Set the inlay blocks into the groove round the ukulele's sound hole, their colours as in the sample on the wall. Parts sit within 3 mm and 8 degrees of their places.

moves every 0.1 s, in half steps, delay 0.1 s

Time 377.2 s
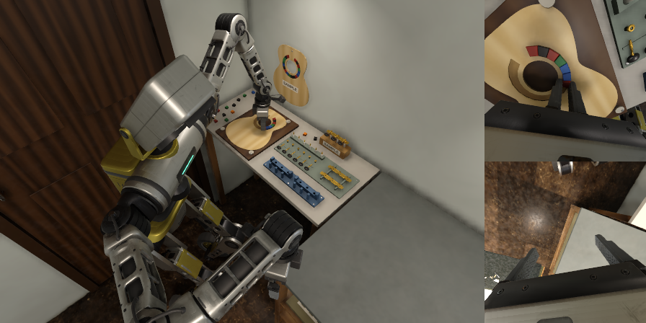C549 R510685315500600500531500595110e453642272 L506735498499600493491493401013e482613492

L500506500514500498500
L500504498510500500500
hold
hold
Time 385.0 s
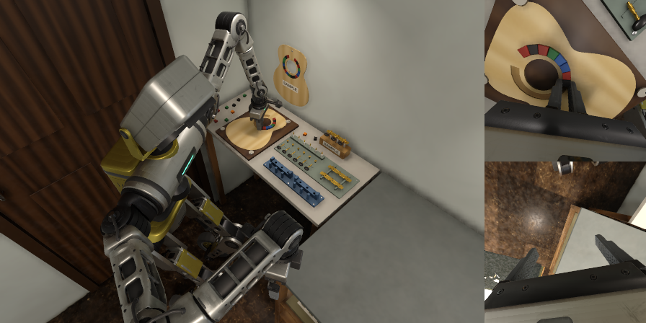C549 R510685315500600500531500595110e453642272 L502735499500600500461500408013e482611490

hold
L500502500500500502510
L500500500500500500509
L500500500500500500500
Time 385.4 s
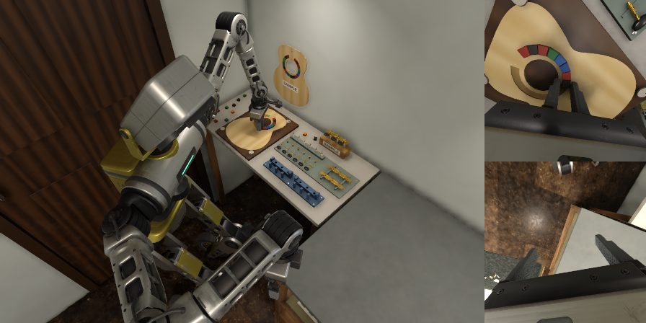C549 R510685315500600500531500595110e453642272 L502735499500600500461500408022e482611490

hold
hold
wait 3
L500486500
L502472500500502500500
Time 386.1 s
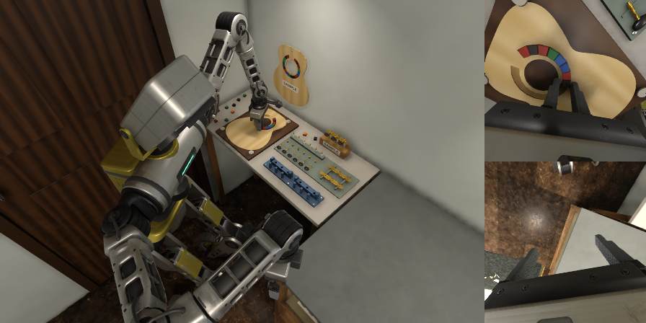C549 R510685315500600500531500595110e453642272 L502734499500600500461500408022e482611490

L512472496500508500500
L526480491500518500500
L552482485498536498500
L575480480498552496500
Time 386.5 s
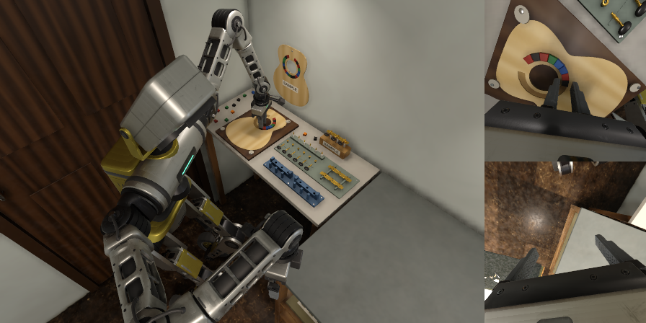C549 R510685315500600500531500595110e453642272 L508729497500600500448500415022e479608489

L589482476500562494500
L595484474500568494500
L597486472500568494500
L597488472500568494500
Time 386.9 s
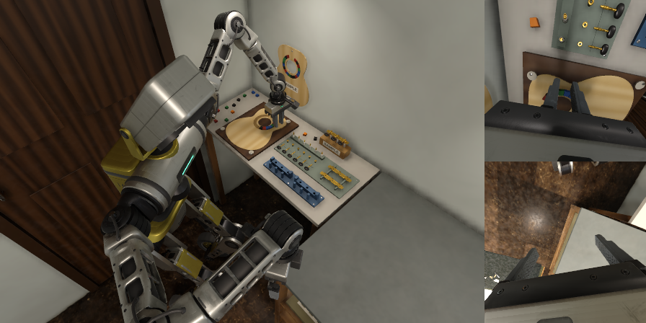C549 R510685315500600500531500595110e453642272 L528725492504600499414503449022e482613492

L597492472502568494500e534542513
L597498472502568494500e540546509
L597504472502566494500
L593512474502564492500
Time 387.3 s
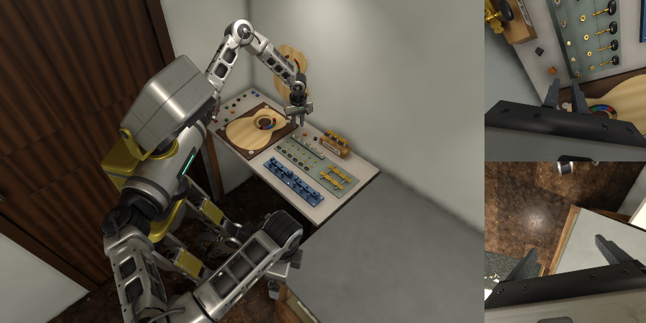C549 R510685315500600500531500595110e453642272 L549725486507600497400507497022e490624494

L579522478504556492500
L560532484502542494500
L538536489500526496500
L520534495500514498500
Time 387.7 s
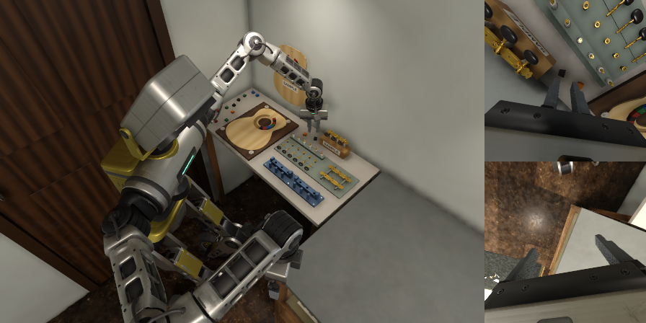C549 R510685315500600500531500595110e453642272 L562731482509600497405510529022e499634493

L508520496
hold
L502500500500500498500
hold
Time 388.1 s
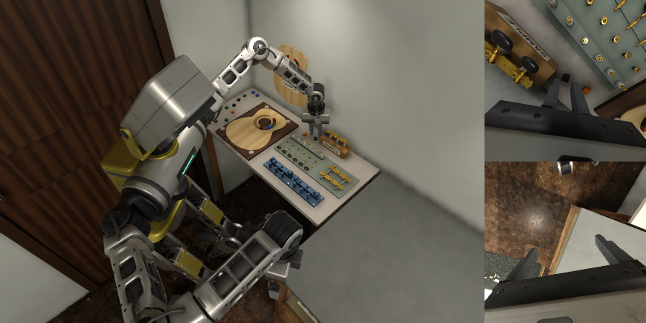C549 R510685315500600500531500595110e453642272 L563733482510599497405510531022e500635492

L500500500
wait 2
L502512498500500500497
L502522498500500500497
L504524498
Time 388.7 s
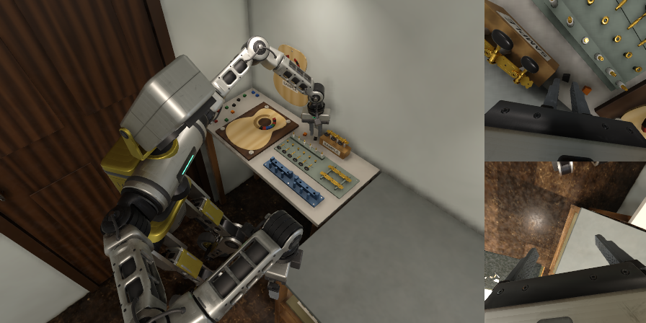C549 R510685315500600500531500595110e453642272 L563735482510599497405510531019e502637492

L502518500
L500510500
L500504500
hold
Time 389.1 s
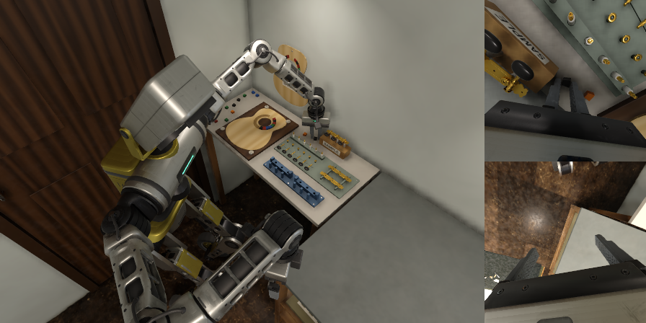C549 R510685315500600500531500595110e453642272 L563738482510599497406510531019e503638491

hold
L500500500500500500481
hold
hold
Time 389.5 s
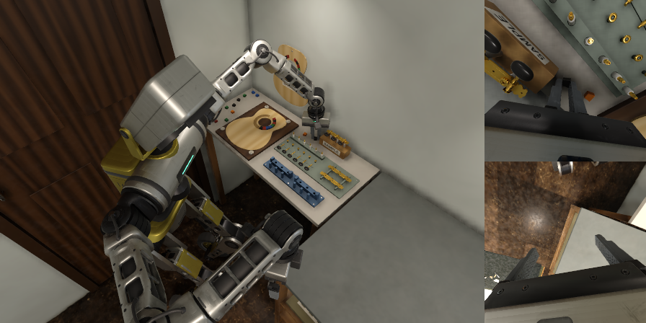C549 R510685315500600500531500595110e453642272 L564738481510599497406510531013e503638491

hold
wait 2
L500488500
L498470502
L486444504500494502500
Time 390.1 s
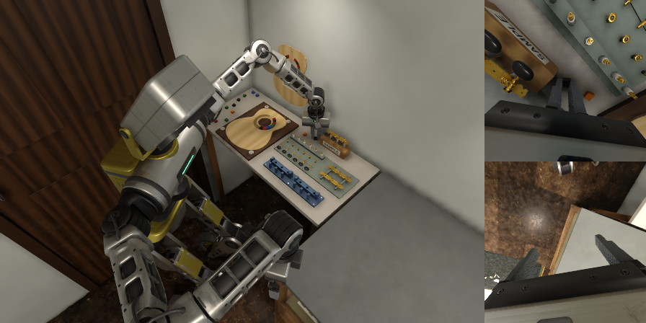C549 R510685315500600500531500595110e453642272 L564737482510599497406510531013e501636492

L466430509498482504500
L433442520496466506500e439448524
L403468530496450508500e429444522
L385484533496440510500e430442512
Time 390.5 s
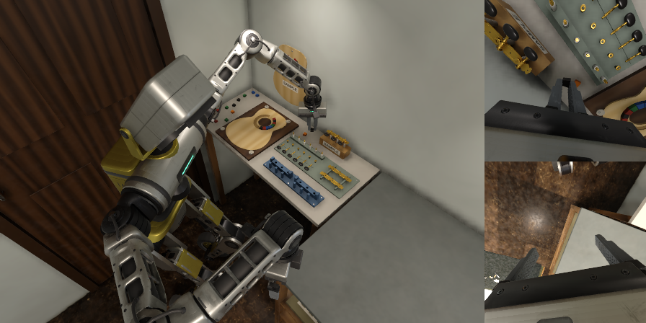C549 R510685315500600500531500595110e453642272 L553725485508600496401508513013e489626497

L377492535496436512500e436440500
L373504537496434514500e446444493
L373516539498434512500
L375520539500436512500
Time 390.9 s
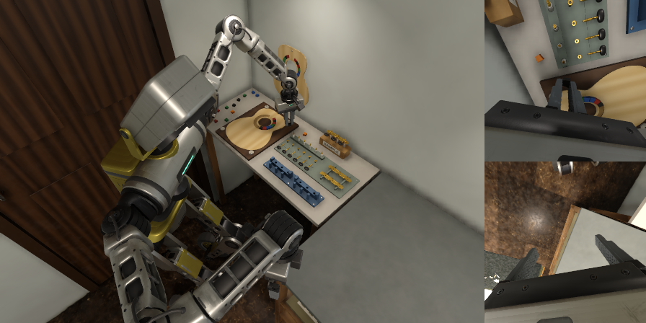C549 R510685315500600500531500595110e453642272 L527724492502600495406500467013e477614496

L379520537500438512500
L397520529500446510500
L423520522502460508500
L454520515502476506500
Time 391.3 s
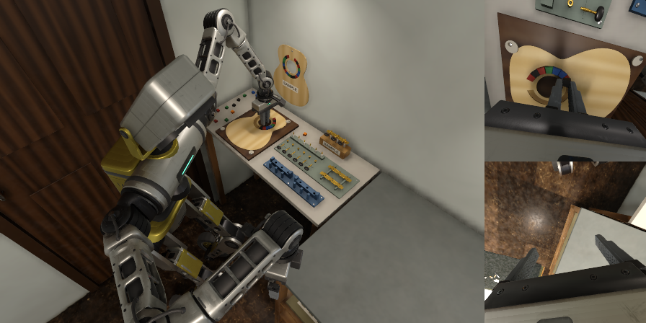C549 R510685315500600500531500595110e453642272 L504728499497600494428494431013e471610495

L474518509500488504500
L488512504500496502500
hold
hold
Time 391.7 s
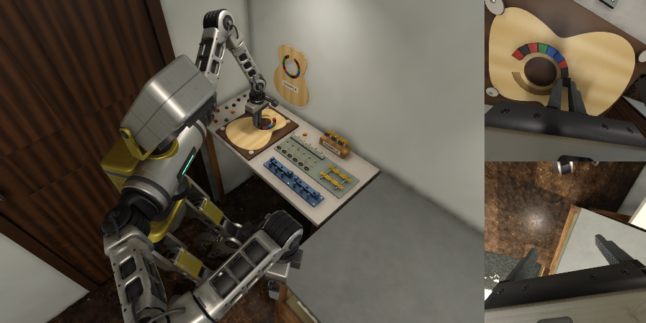C549 R510685315500600500531500595110e453642272 L499731501495600495434493425013e472611496

L502500500500500500500
hold
hold
hold
L500510500
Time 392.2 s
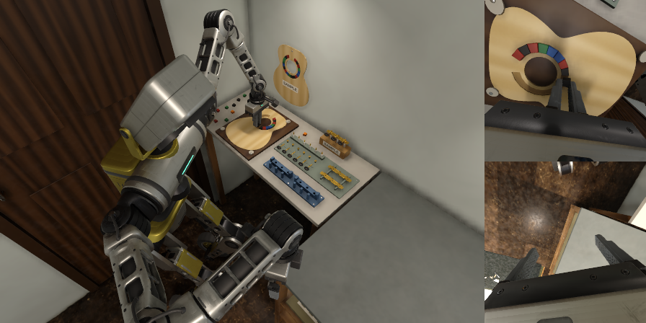C549 R510685315500600500531500595110e453642272 L499731501495600495434493425013e472611496

L502520500
L502518500
L502510500
L502504502
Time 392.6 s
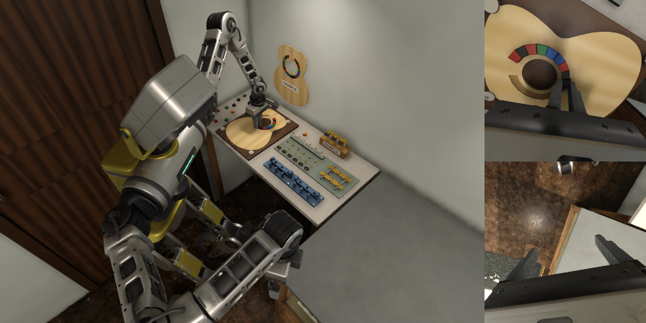C549 R510685315500600500531500595110e453642272 L499735501495600495434493425013e474614497

L504504502
L506504504502500498500
L506506504506500496500
L500506502510500492500
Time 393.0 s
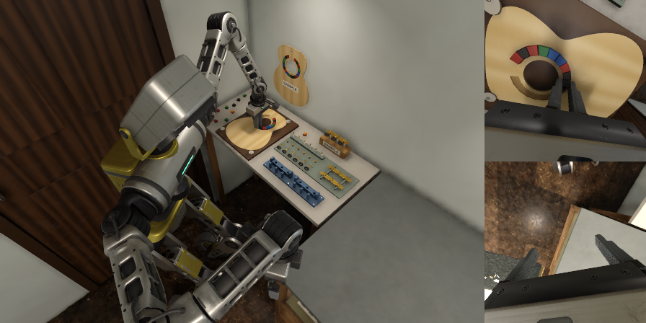C549 R509685315500600500531500595110e453642272 L500735501496600496434495425013e475614496

L498506500510500490500
L498506498506500494500
hold
hold
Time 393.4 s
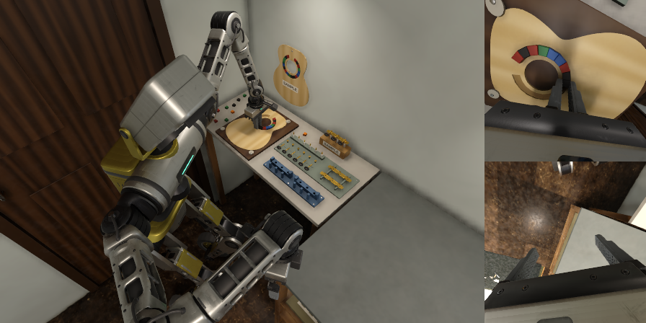C549 R510685315500600500531500595110e453642272 L500735501501600501434502425013e478612493

L500502500500500500510
L500500500500500500509
hold
hold
hold
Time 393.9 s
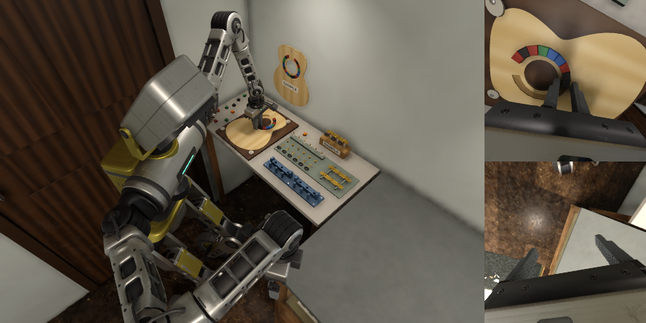C549 R510685315500600500531500595110e453642272 L500735501501600501434502425022e478612493

hold
L500486500
L498474500
L492472508500508502500
L484480518500520502500
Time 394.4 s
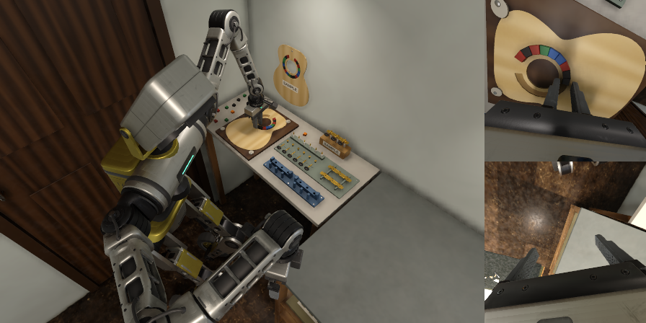C549 R510685315500600500531500595110e453642272 L499732501501600501434502425022e474609492

L471486537502538504500
L455488553504554506500
L444492561504566508500
L442494565502570508500
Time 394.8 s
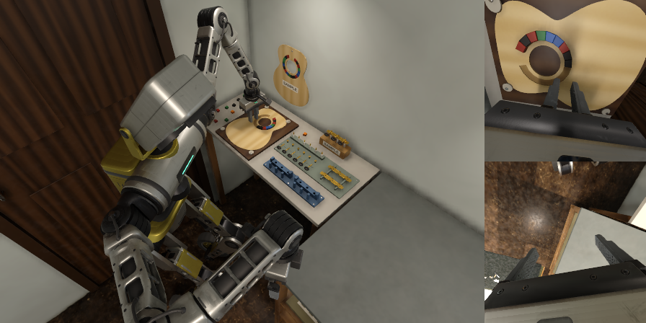C549 R510685315500600500531500595110e453642272 L492728510498600503414500450022e461609496

L442496567502572510500
L440498568502572510500
L440502568500572510500
L440506568500572512500
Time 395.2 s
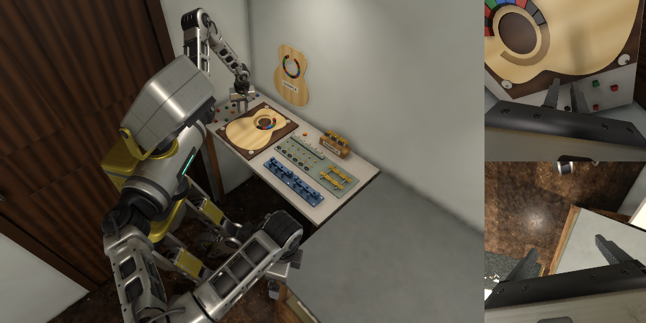C549 R510685315500600500531500595110e453642272 L479728524494600506400494500022e447613501

L440508566500572512500
L444510565498570512500
L453514555498558510500
L465516541498544508500
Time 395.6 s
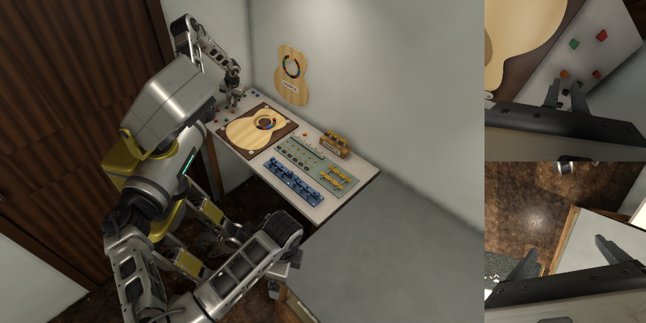C549 R510685315500600500531500595110e453642272 L467730539490599509414487549022e438620504

L477516525500528506500
L488514514500514504500
L496510506500506502500
hold
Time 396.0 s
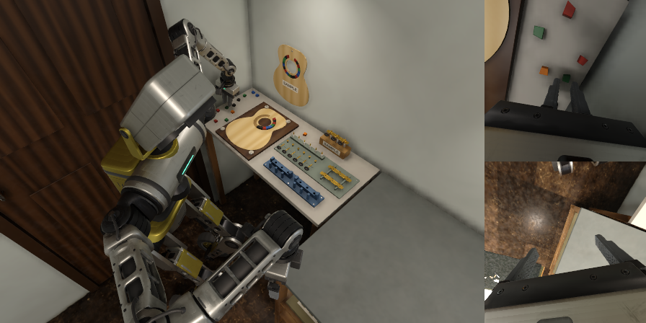C549 R510685315500600500531500595110e453642272 L463733543488599510424485563022e438623505

hold
hold
hold
L500510500500502500500
L498522500500506500500
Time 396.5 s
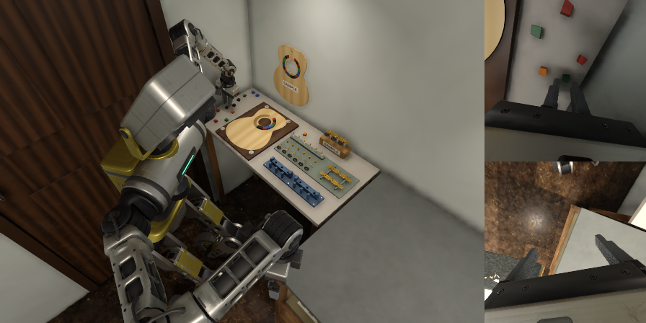C549 R510685315500600500531500595110e453642272 L463734543488599510425484564022e438623506

L498524502
L498518502
L500510502
L500506500
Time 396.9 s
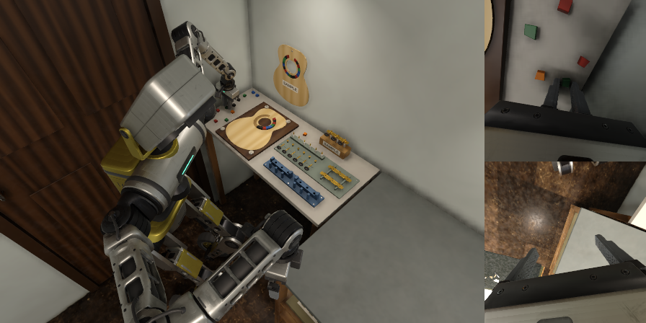C549 R510685315500600500531500595110e453642272 L462738544488599510426484566022e439625507

hold
hold
L500500500500500500478
hold
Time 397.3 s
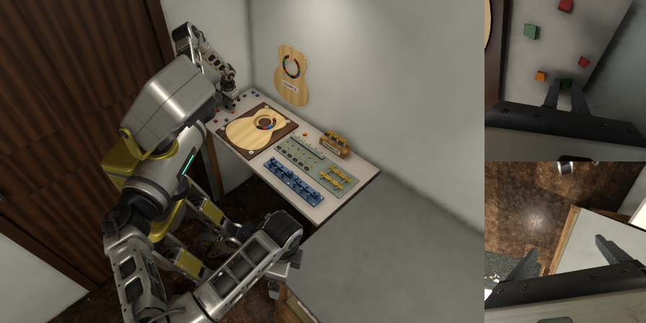C549 R510685315500600500531500595110e453642272 L462738544488599510426484566015e439626507

hold
hold
hold
hold
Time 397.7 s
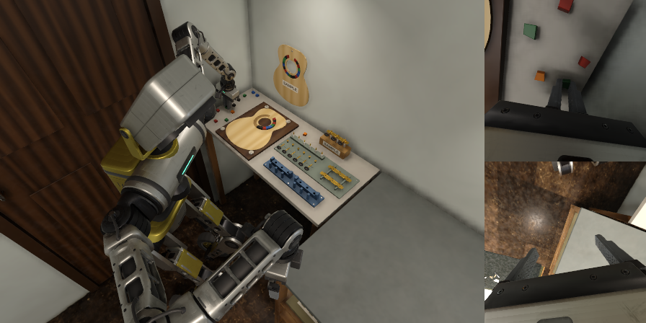C549 R510685315500600500531500595110e453642272 L462738544488599510426484566013e439626507

L500486500
L500472498500498500500
L508470490500492498500
L519478478500480498500
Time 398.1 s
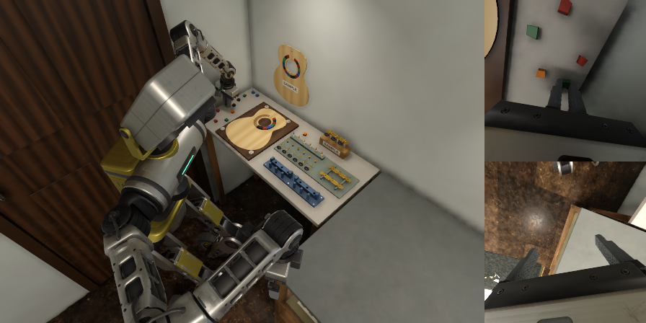C549 R510685315500600500531500595110e453642272 L463734543489599510425485564013e438623506

L537480461500462496500
L552480441498446494500
L562482428498436494500
L566486424498432496500
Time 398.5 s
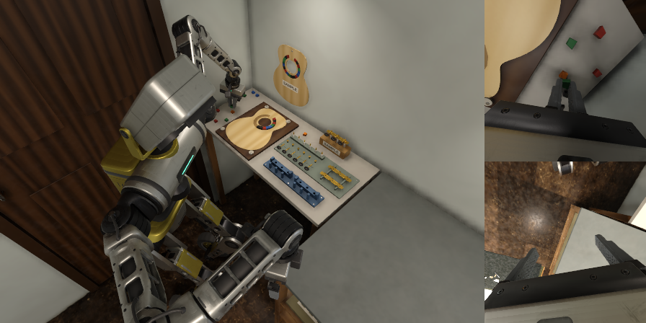C549 R510685315500600500531500595110e453642272 L473730532489599506406488533013e444617503

L568492422498430496500
L568494422498430496500
L568498424498430498500
L566502426498430498500
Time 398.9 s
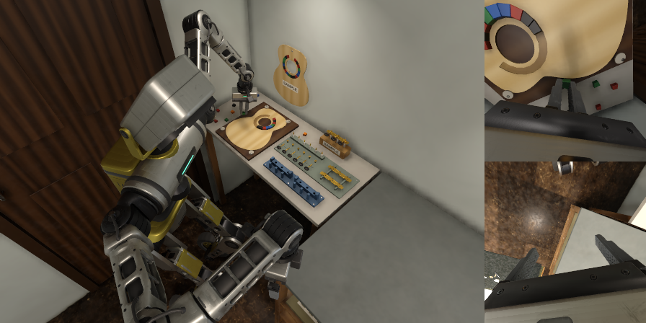C549 R510685315500600500531500595110e453642272 L485728517490599500401490489013e453614501

L556506437498440500500
L541510451498456500500
L525514471498472500500
L512516486500486500500
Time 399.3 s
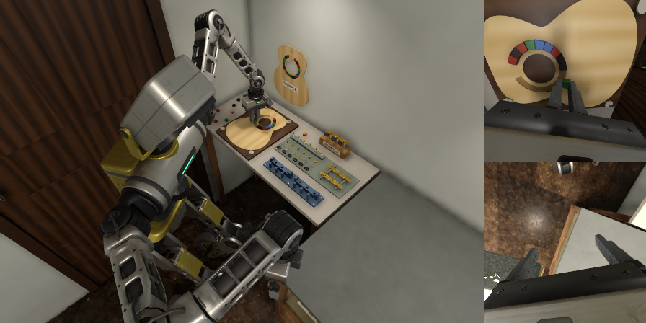C549 R510685315500600500531500595110e453642272 L496730504490599495413489451013e464614500

L506510496500494498500
hold
L500500500500500500500
hold
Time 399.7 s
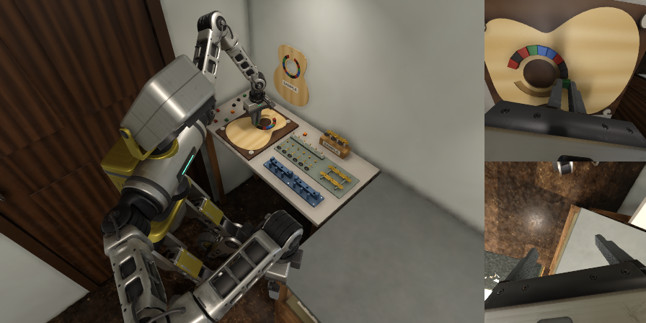C549 R510685315500600500531500595110e453642272 L497732504491599494415490449013e465615500

hold
L500510500
L500518500
L502518500
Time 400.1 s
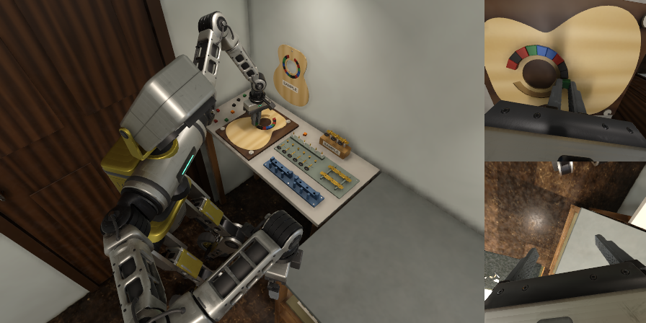C549 R510685315500600500531500595110e453642272 L497734503491599494415489449013e467616501

L502512500
L502506500
L504502502
L506502502502500498500
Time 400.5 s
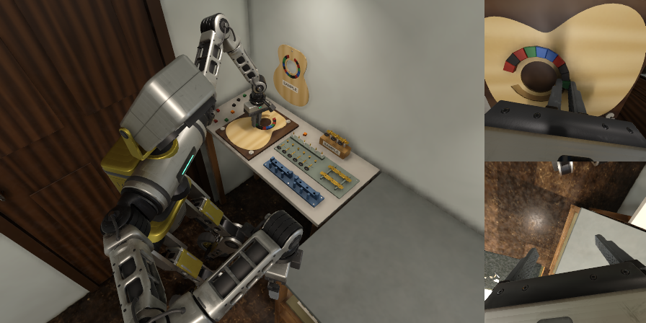C549 R510685315500600500531500595110e453642272 L497735504491599495415489449013e468618502

L506504502504500494500
L502506502506500488500
L498506498506500488500
L498506498504500492500
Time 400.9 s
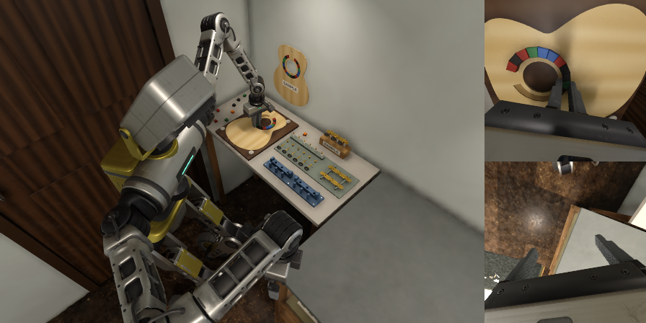C549 R509685315500600500531500595110e453642272 L498735504498600499414497449013e469615500

hold
hold
L498502500498500502515
L500500500
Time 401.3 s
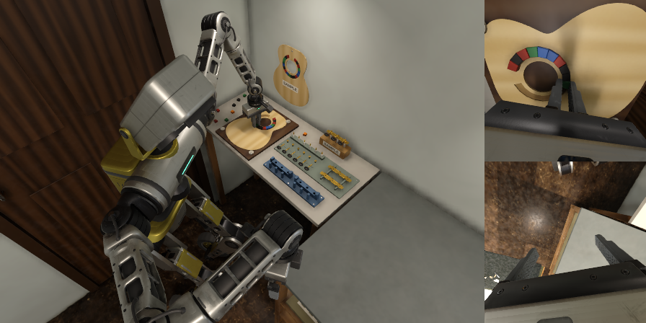C549 R510685315500600500531500595110e453642272 L498735504498600499414498449020e469615499

L502500500500500500500
hold
hold
hold
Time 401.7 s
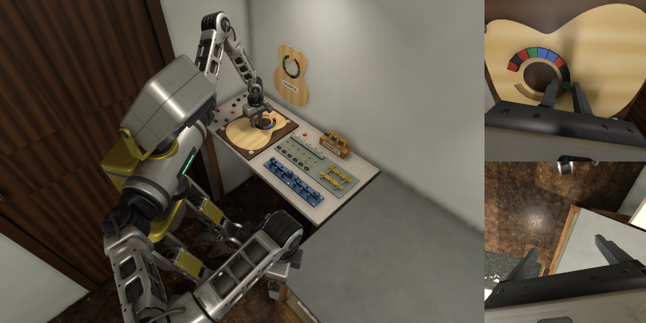C549 R510685315500600500531500595110e453642272 L498735504498600499414498449028e469615499

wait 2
L500486500
L500474502500502500500
L502472514502508500500
L501478532504518500500
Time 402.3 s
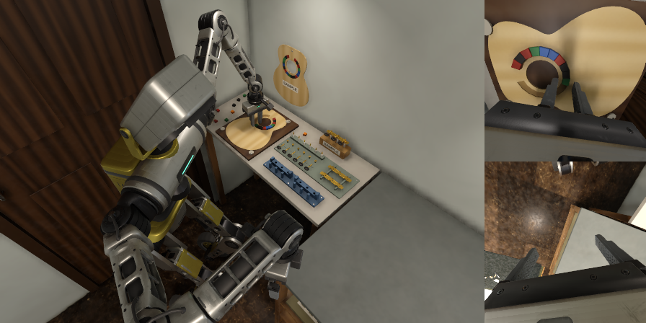C549 R510685315500600500531500595110e453642272 L498731505498600500413498451028e465613499

L502484564508536500500
L504486590510552500500
L505490606512562502500
L505492612514568504500
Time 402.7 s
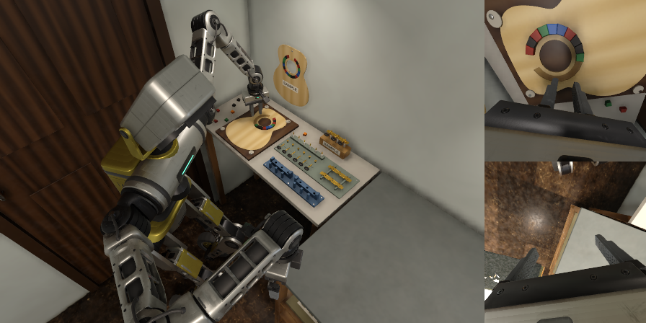C549 R510685315500600500531500595110e453642272 L499728522499600507401500483028e458616502

L505498614516570506500
L505502616516568508500
L505506616516568510500
L505508612514566510500
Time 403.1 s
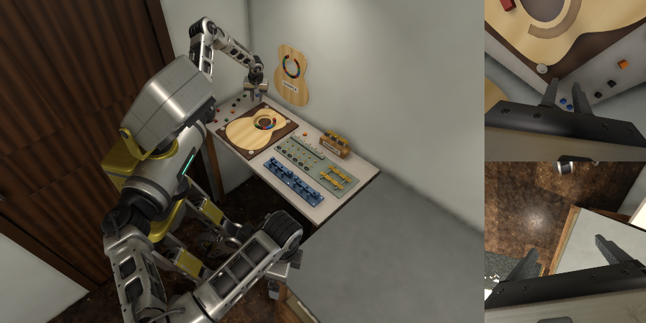C549 R510685315500600500531500595110e453642272 L500728547500598518406494533028e456625508

L506512594514556510500
L504516572512542508500
L503518544508526506500
L501518522504514502500
